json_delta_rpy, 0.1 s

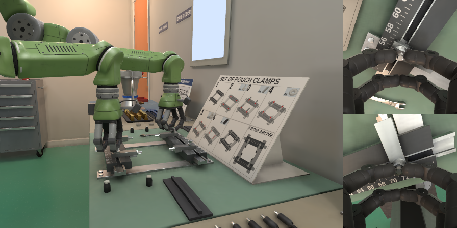R 368 -76 55, 0 -1 -100, -31 -95 0, 7, tips 19 -12 130, 18 11 131, -18 6 129, -18 -6 129. L 608 92 54, 0 0 -100, -89 -46 0, 8, tips 18 12 130, 18 -12 131, -18 -6 130, -18 6 130. Base. Camera 323 -712 273, 33 93 -18, 94 -33 1

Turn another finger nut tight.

{"right": {"position": {"x": 0.0, "y": -0.1, "z": 0.5}, "rotation": {"roll": 0.0, "pitch": 0.0, "yaw": -0.1}, "grip": 0.00}, "left": {"grip": 0.00}}
